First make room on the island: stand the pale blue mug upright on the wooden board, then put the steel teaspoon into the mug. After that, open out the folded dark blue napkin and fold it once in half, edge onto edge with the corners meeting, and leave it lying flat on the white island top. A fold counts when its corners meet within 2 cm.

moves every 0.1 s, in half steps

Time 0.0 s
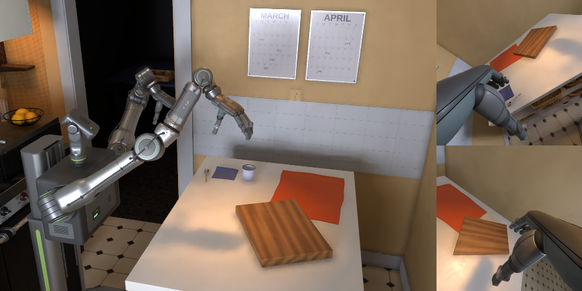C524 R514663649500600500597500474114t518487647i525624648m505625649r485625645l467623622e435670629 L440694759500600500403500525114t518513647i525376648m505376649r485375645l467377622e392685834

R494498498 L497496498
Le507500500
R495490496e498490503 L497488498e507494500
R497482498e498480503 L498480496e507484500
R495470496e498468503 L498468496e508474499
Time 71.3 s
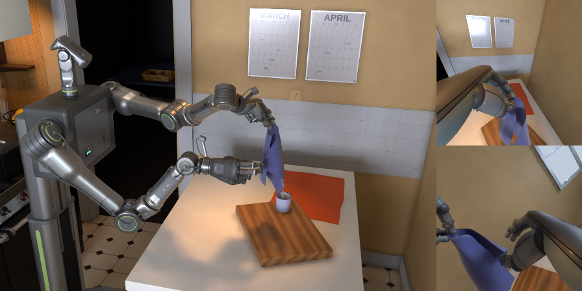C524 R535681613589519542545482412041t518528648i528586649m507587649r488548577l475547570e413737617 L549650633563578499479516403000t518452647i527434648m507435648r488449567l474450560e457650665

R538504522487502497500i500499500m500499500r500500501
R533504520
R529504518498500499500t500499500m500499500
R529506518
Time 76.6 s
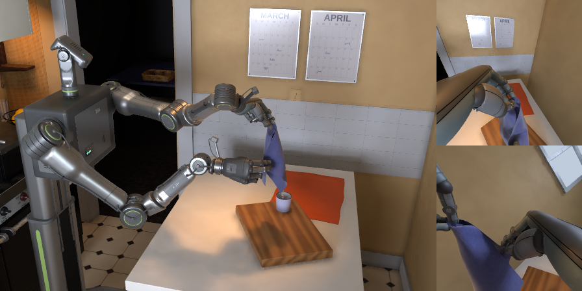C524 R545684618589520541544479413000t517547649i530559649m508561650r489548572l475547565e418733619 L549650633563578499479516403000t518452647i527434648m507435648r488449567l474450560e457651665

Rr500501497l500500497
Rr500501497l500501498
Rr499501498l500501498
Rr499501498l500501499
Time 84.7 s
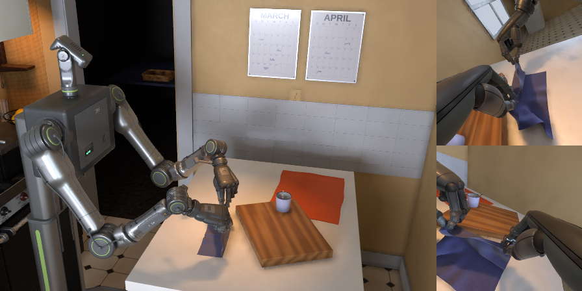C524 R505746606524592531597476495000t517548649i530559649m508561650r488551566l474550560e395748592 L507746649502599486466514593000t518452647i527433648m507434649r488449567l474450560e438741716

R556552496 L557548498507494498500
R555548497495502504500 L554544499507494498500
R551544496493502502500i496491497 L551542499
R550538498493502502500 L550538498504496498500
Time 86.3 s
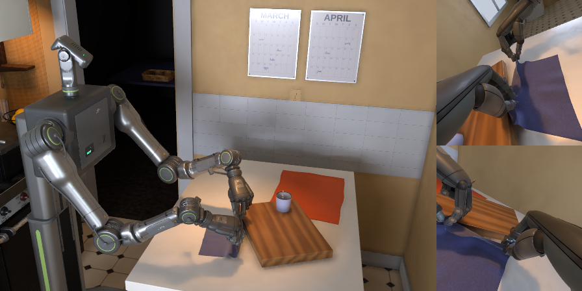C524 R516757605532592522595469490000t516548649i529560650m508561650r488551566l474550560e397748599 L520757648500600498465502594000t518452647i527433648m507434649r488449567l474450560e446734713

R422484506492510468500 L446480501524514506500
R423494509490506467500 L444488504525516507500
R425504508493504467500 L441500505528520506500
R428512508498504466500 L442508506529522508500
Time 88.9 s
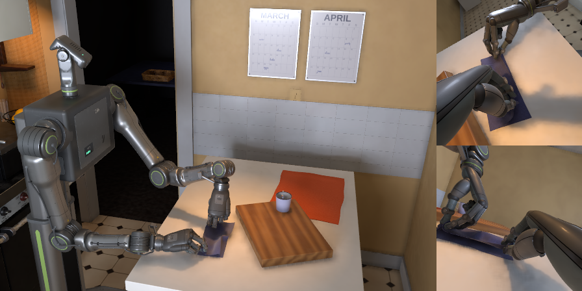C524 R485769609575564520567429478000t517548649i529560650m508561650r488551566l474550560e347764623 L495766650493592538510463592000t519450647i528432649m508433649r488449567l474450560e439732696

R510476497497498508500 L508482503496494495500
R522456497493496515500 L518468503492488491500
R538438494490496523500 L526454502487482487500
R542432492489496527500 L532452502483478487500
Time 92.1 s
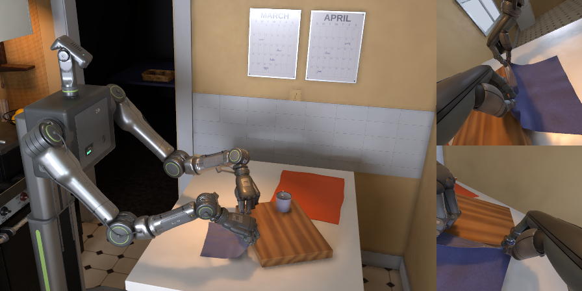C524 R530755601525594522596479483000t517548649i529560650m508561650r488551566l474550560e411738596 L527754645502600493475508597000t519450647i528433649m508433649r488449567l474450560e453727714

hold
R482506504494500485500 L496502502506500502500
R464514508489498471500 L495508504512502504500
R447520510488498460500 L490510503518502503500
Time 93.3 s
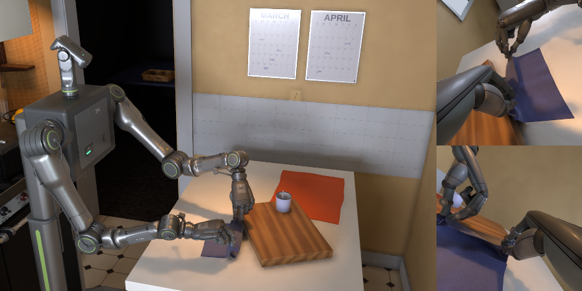C524 R511760604568573508573433489000t517548649i529560650m508561650r488551566l474550560e376759612 L520758646497598519484481597000t519451647i528432649m508433649r488449567l474450560e452724705

R450504507494502478500 L464502505519512505500
R455508506496500482500 L465504506518510503500
R458508505497500485500 L465506506516510502500
R461510505497500488500 L466508504514510501500
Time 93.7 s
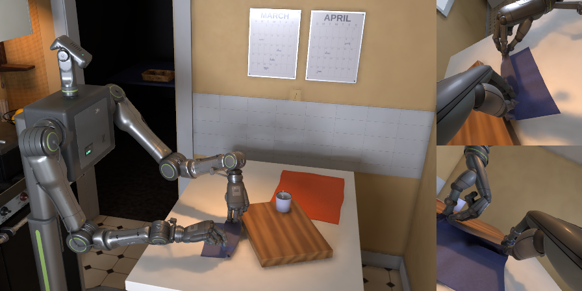C524 R504761605575566507566425490000t517548649i529560650m508561650r488551566l474550560e366762617 L514759647497596528490472595000t519451647i528432649m508433649r488449567l474450560e450724701

R464508505497500490500 L466506504514508501500
R473506502 L476504504510506500500
hold
hold
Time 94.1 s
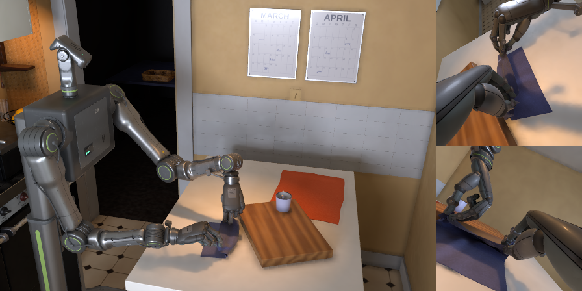C524 R500762606577563506564423491000t517548649i529560650m508561650r488551566l474550560e361763620 L511760647498594533493467594000t519451647i528432649m508433649r488449567l474450560e448725698

hold
R487504500506500499500 L486504505507504500500
R474508500513498500500 L474510505512506501500
R464512500517498498500 L461514505514508501500
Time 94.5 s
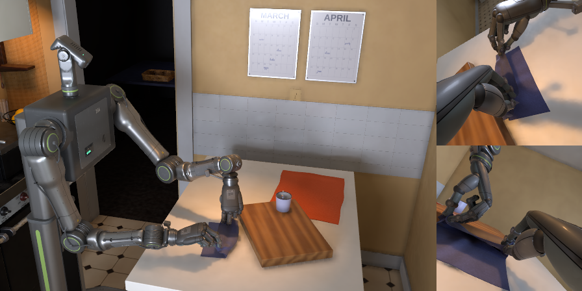C524 R498763606577563509564424488000t517548649i529560650m508561650r488551566l474550560e360763620 L508761648498593536495464593000t519450647i528432649m508433649r488449567l474450560e447726697

R463512499516498499500 L458514505513508500500
R464514500512498501500 L461514505512510501500
R469514501506498505500 L464514508509510502500
R472516504500498507500 L468514508506510502500
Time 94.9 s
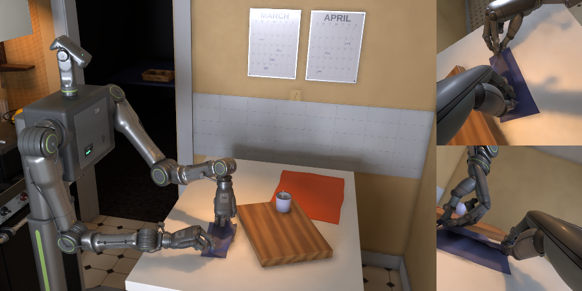C524 R493765606576563514565425484000t517548649i529560650m508561650r488551566l474550560e354764620 L502763648499591542500458591000t519450647i528432649m508433649r488449567l474450560e442728693

R475514503493496509500 L470514510500510503500
R475516503487496510500 L473514509498510503500
R476514502487496510500 L474512510498508503500
R483510502490498507500 L481508508499506502500
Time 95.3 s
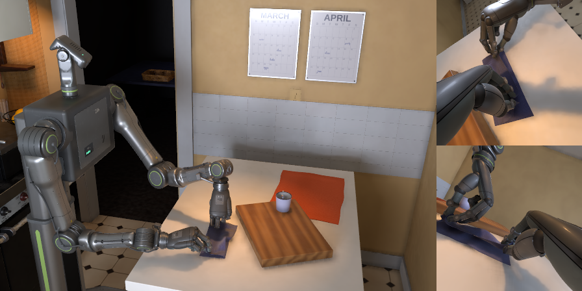C524 R489768607572568512569428489000t517548649i529560650m508561650r488551566l474550560e352764621 L498765649500591541506459591000t519450647i528432649m508433649r488449567l474450560e438731693

R490504500
hold
hold
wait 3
L500500507t500493497i499506498m499506497r500501502l501501502
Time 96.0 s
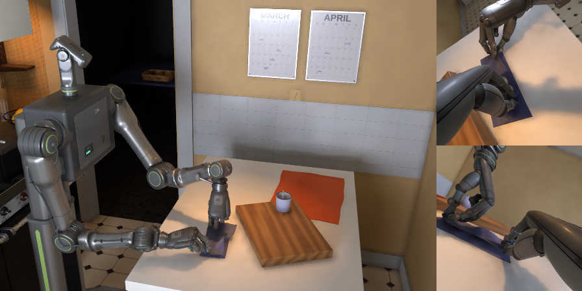C524 R488769607572569511570429490000t517548649i529560650m508561650r488551566l474550560e351764622 L497766649500591540507460591000t519450647i528432649m508433649r488449567l474450560e437732693

L500502507t499501500i500502500m500501499r500501505l501502506
Lt499508501i500499500m500497500r500504508l502504507
L498502506t498509502i500499500m500496500r500502509l501502507
Lt499508502l500501505
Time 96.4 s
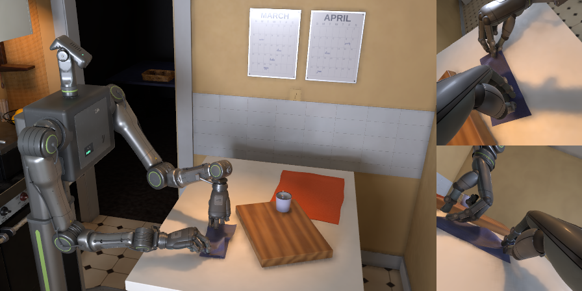C524 R488769607572569511570429490000t517548649i529560650m508561650r488551566l474550560e351764621 L497766649500591541507459591010t518458648i528430649m507430649r488452576l475454569e437733694

L496498502t500503501r500500503l500500502
Lt500503500i500497500m500497500l500500501
L498498503r500500501
hold
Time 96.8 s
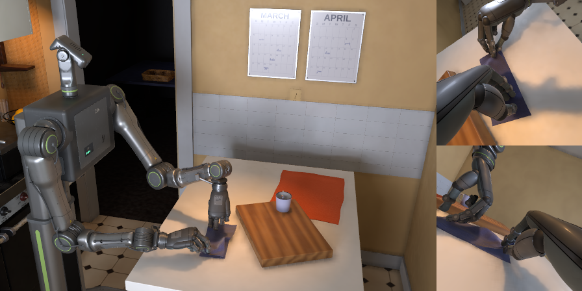C524 R488769607572569511570429491000t517548649i529560650m508561650r488551566l474550560e351764621 L497766650500591541507459591017t518461648i528427649m507427649r488452578l474454571e437733694

hold
L498500503t500503500i500497500m500497500
hold
hold
hold
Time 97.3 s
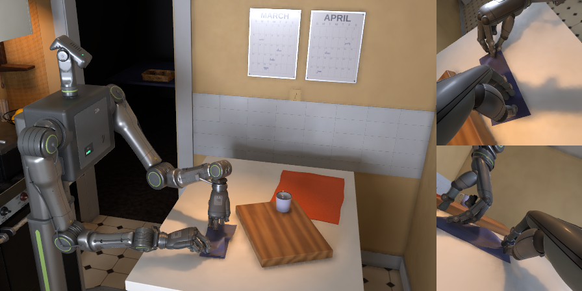C524 R488769607572569511570429491000t517548649i529560650m508561650r488551566l474550560e351764621 L497767650500591541507459591022t517464648i528424649m507424649r488452579l474454571e437733694

Lt500503500i500497500m500497500
L498500503
hold
L499500504499500502500
L499498514496500502500t500501500i500499500
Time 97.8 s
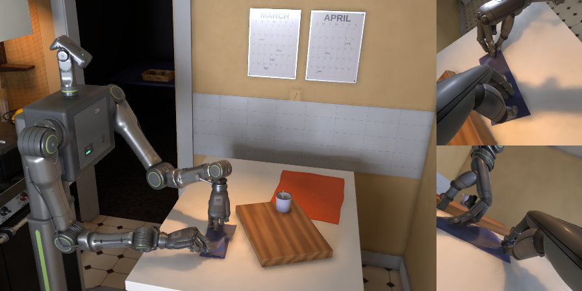C524 R488769607572569511570429491000t517548649i529560650m508561650r488551566l474550560e351764621 L497767650500591541507459591028t517467648i528422649m507421649r488452579l474454571e437733694

L500498526494500505500
L503498535491500505500t501501500i500499500m500499500
L504498541490500507500
L504500541490502507500t500502500i500499500m500499500
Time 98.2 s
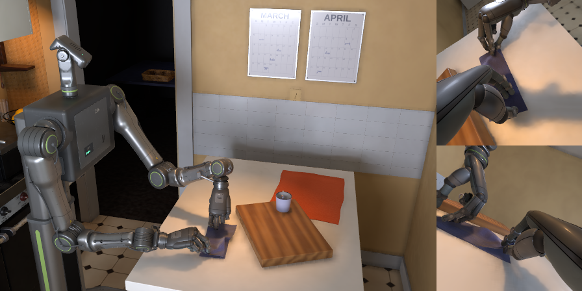C524 R488769607572569511570429491000t517548649i529560650m508561650r488551566l474550560e351764621 L497767654497593537508464593030t518468648i528421649m507420649r488452579l474454571e438735699

L505496539490500507500t500501500m500499500
L506486538487498507500t500502500i500499500m500499500
L509470537485494506500t500501500i500499500m500499500
L509456537484490505500t500501500i500498500m500498500
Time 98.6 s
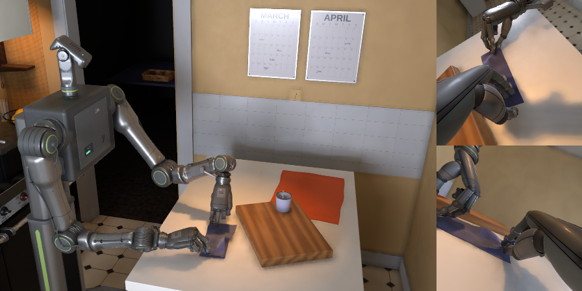C524 R488769607572569511570429491000t517548649i529560650m508561650r488551566l474550560e351764621 L498765660494595530509471595033t518470648i528419649m508419649r488452579l474454571e441736707

L510446536485488503500i500499500m500499500
L512442537485486503500t500501500i500499500m500499500
L512442534485488503500i500499500m500499500
L507458523488490503500t500501500
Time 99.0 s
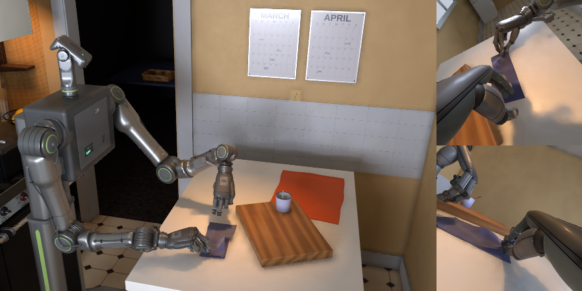C524 R488769607572569511570429491000t517548649i529560650m508561650r488551566l474550560e351764621 L500758665491597521503479598034t518470648i528418649m508418649r488452579l474454571e445736716

L502476514
hold
hold
hold
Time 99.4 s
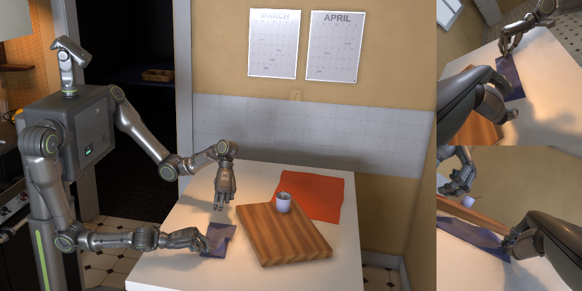C524 R488769607572569511570429491000t517548649i529560650m508561650r488551566l474550560e351764621 L501754667489598517500483599036t518471648i528417649m508417649r488452579l474454571e446735719

hold
hold
L500498497
L501498496
hold
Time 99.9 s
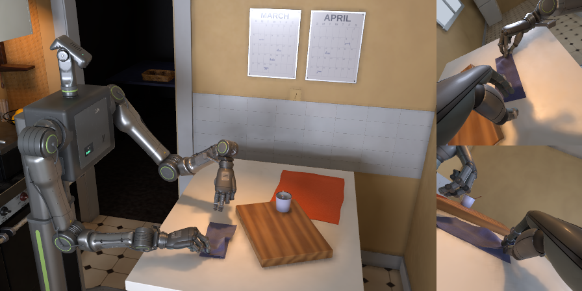C524 R488769607572569511570429491000t517548649i529560650m508561650r488551566l474550560e351764621 L501754667489598517500483599036t518471648i528417649m508417649r488452579l474454571e447735719

hold
hold
R500496500
R502494501t502516495i498492497m499493496r500500501l500500502
R504492501t502508497i499498499m499498498r500498505l501499504
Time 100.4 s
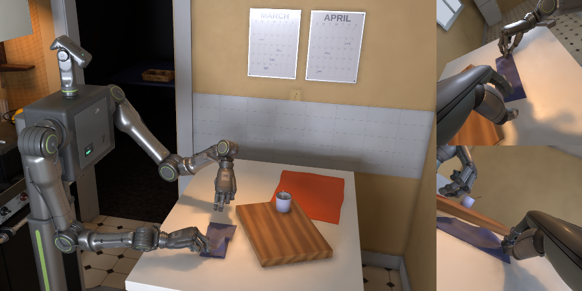C524 R489768607572569511570429491000t517548649i529560650m508561650r488551567l474549561e351764621 L501754667489598517500483599036t518471648i528417649m508417649r488452579l474454571e447735718

R504490501t501504499i499500500m499499499r500497510l501497508
R506490499t501499499i499507500m499503499r500498506l500498504
R502492497t501495499i499509499m500507499l500499502
R491492488t501490499i499517500m500511499r500500502l500500502
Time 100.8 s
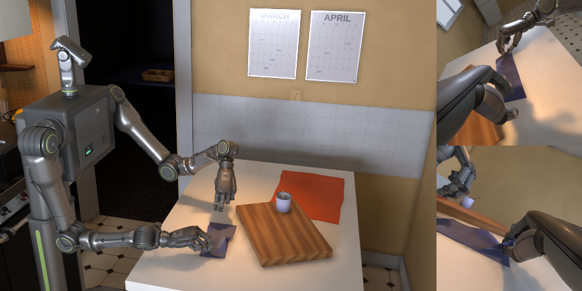C524 R490767606572569511570429491004t518545648i528567649m507567649r488548575l474547567e352764621 L501754667489598517500483599036t518471648i528417649m508417649r488452579l474454571e447735718

R480494477t500490500i500510499m500510500
R470494470i500503500m500505501r500500503
R468490466499500502500r500500502l501500502
R472476474498502509500i500500501m500501500r500500502
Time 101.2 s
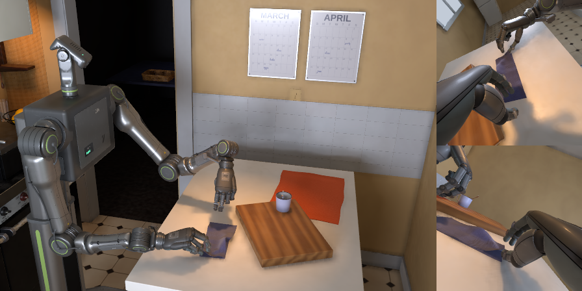C524 R486766602571569511570429491019t518537648i528574649m507574649r488548578l474547570e349764616 L501754667489598517500483599036t518471648i528417649m508417649r488452579l474454571e447735718

R479460481498504516500t500498500i500501500m500502500
R487442490499506524500t500498500i500502500
R491432493497510530500
R492426494496510532500t500497500i500503500m500503500
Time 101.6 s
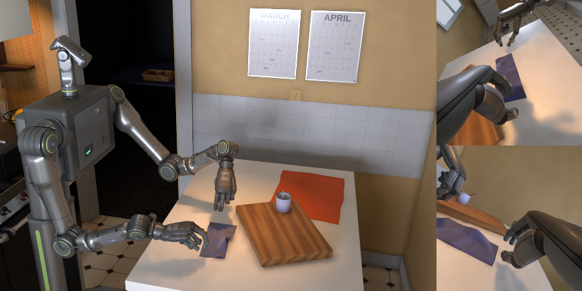C524 R483758599561578508579439489023t518535648i528576649m507576649r488548579l475547570e352764614 L501754667489598517500483599036t518471648i528417649m508417649r488452579l474454571e447735718

R492424494496512532500t500499500i500501500m500502500
R491424495496510532500t500497500i500503500m500503500
R492428497496510532500
R494448498497508523500 L499498502
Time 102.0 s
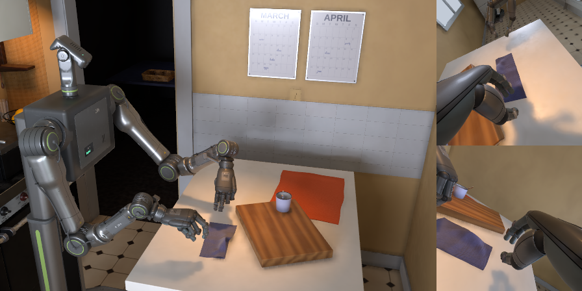C524 R481746598547588502588454486029t518532648i528579649m507579649r488548579l475547570e365762613 L501754667489598517500483599036t518471648i528417649m508417649r488452579l474454571e447735718

R496470499497504513500
hold
L497498500
hold
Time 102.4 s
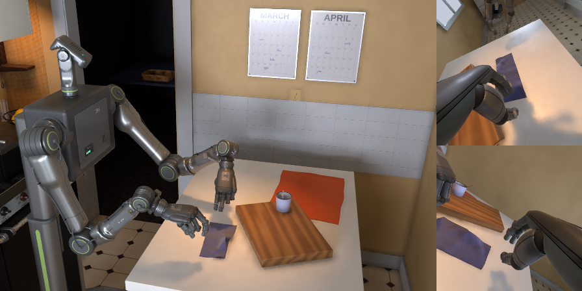C524 R481744598543590501589457485030t518532648i528579649m507579649r488548579l475547570e370761612 L502754667489598517500483599036t518471648i528417649m508417649r488452579l474454571e447735719

hold
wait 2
R500500500
hold
hold
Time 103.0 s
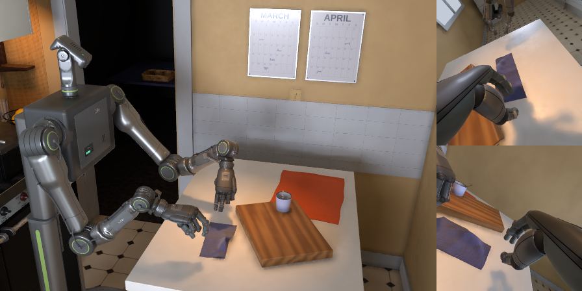C524 R481745598543590501589457485030t518532648i528579649m507579649r488548579l475547570e370761612 L502754667489598517500483599036t518471648i528417649m508417649r488452579l474454571e447735719

hold
R519508525509492512500 L518516493495500494500
R539516548514484524500 L537536488490500490500
R559524568520478533500 L553552483485502486500
R564528574522476537500 L556558483483502487500
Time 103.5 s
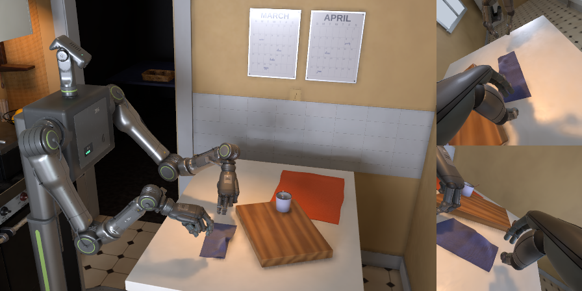C524 R486747604534594509594467489030t518532648i528579649m507579649r488548579l475547570e378758611 L506758665493599513499487599036t518471648i528417649m508417649r488452579l474454571e447735719

R564528577523476538500 L549552485484500488500
R561528578523476538500 L537546488487500490500
R561526578523476538500 L522538494492500491500
R563528576522476537500 L510532497
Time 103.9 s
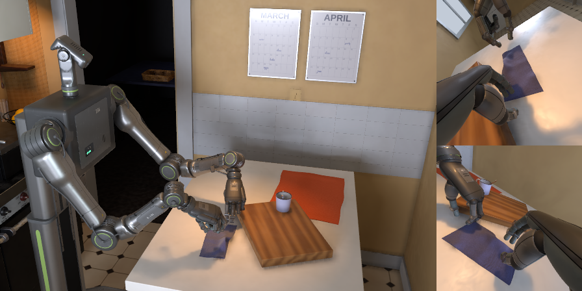C524 R496753618510596525600490500030t518532648i528579649m507579649r488548579l475547570e395750608 L514767662498600506500494600036t518471648i528417649m508417649r488452579l474454571e447735721

R563530576522476537500 L503528500
R561532575522478534500 L500524500
R548540565518482526500
R532546553512488517500 L497506500
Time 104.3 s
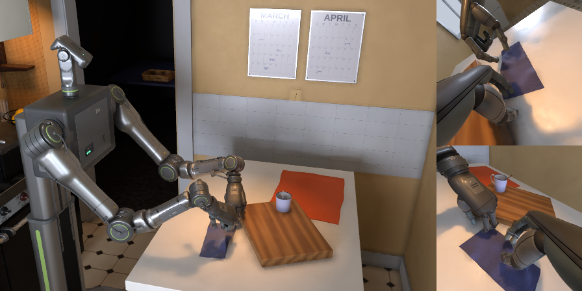C524 R505758631486592536599510513030t518532648i528579649m507579649r488548579l475547570e410740607 L515771662500600505500495600035t518471648i528418649m508418649r488452579l474454571e446736721

R516552538507494508500
R508552529
R502546517
R498538506
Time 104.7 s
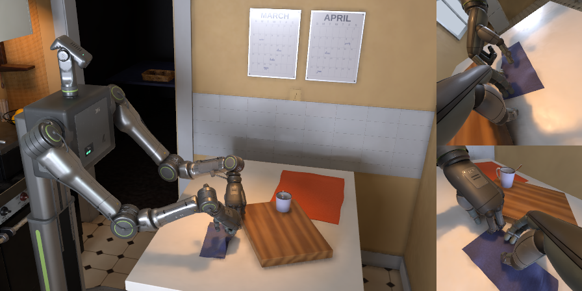C524 R507767636481591538598514516030t518532648i528579649m507579649r488548579l475547570e411739610 L515771662500600504500496600035t518471648i528418649m508418649r488452579l474454571e446736721

R493522490
R491510475
R487500465 Li500498501
R486500459
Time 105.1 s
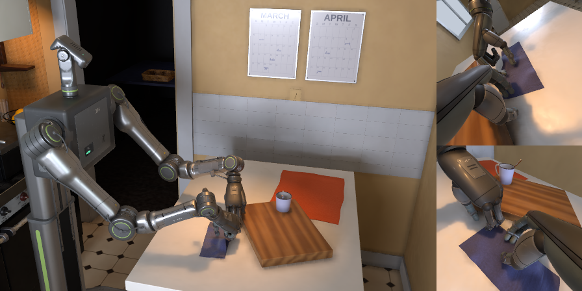C524 R507770634482591538598513516030t518532648i528579649m508579649r488548579l475547570e409740608 L515771662500600504500496600035t518471648i528418649m508417649r488452579l474454571e446736721

R485498458 L499504502
R485500458 Li501498500
R485500458 Li501498500
R486498459
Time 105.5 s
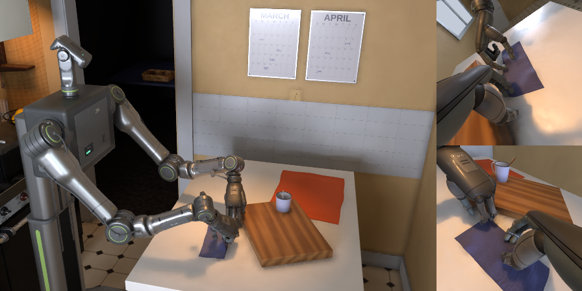C524 R505770628482591538598513516030t518532648i528579649m508580649r488548579l475547570e408742603 L515771662500600504500496600036t518471648i528418649m508417649r488452579l474454571e446736721

R487498457
R487498455
R487500452m499499499
R487498452 Li499501500
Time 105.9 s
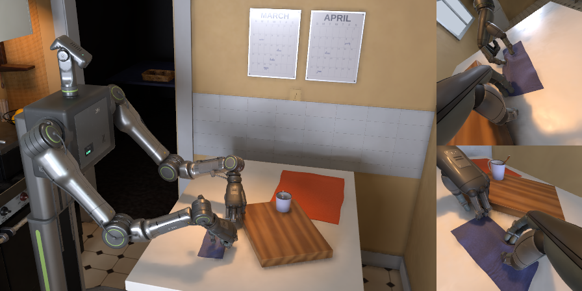C524 R503770620482591538598513516030t518532648i528579649m507580649r488548579l475547570e406742597 L515771661500600504500496600037t518471648i529416649m508417649r488452579l474454571e446736721

R488498453 Li499501500
R490496454 Li499502500
R490498454
R489498456
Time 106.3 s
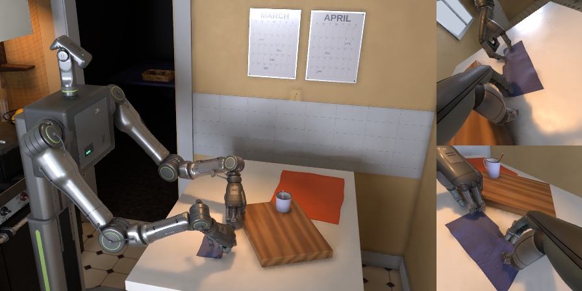C524 R501769612482591538598513516030t518532648i528579649m507580649r488548579l475547570e405742591 L515771661500600504500496600036t518471648i528417649m508417649r488452579l474454571e446736721

R487498455
R487498455
R488498453
R490496454t500499500i500501500m500501500
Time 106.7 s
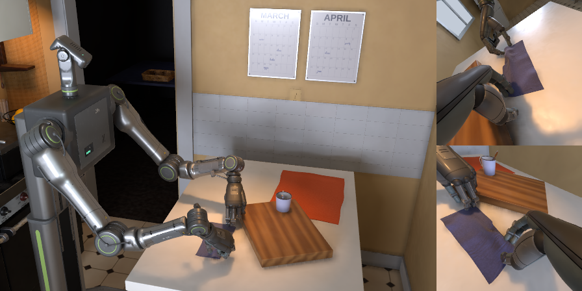C524 R499769604482591538598513516030t518532648i528579649m507580649r488548579l475547570e403741585 L515771661500600504500496600036t518471648i528417649m508417649r488452579l474454571e446736721

R486488456498502496500 Li500501500
R479476459495506491500t500498500i500502500m500502500
R469458461489510481500
R464444465485512473500t500498500i500502500
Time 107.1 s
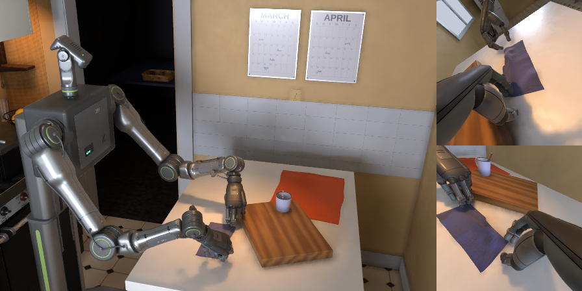C524 R497767596487592536599509513034t517530648i528581649m507582649r488548579l475547570e399743579 L515771661500600504500496600036t518471648i528417649m508417649r488452579l474454571e446736721

R460436467483514469500t500498500i500502500m500502500
R459434468482516468500
R459434468482516468500t500498500i500502500m500503500
R460436469482514468500
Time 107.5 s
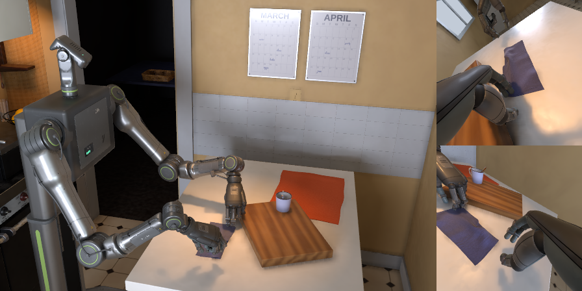C524 R491756590507596527600492504038t517528648i528583649m507584649r488548579l475547570e388748577 L515771661500600504500496600036t518471648i528417649m508417649r488452579l474454571e446736721

R472454478487510477500
Li501501501
R494492498
hold
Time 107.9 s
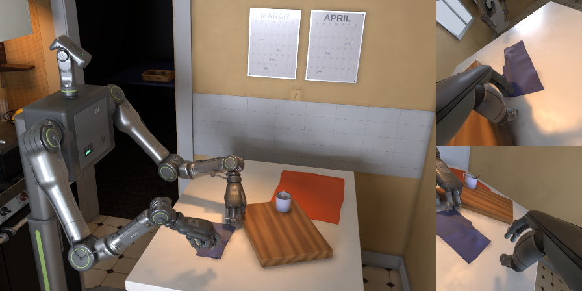C524 R488751587518596521598482500040t517527648i528584649m507585649r488548579l475547570e382750575 L515771661500600504500496600035t518471648i529418650m508417649r488452579l474454571e446736721

hold
hold
R514506541503496510500 Li499499500
R529514580507494518500
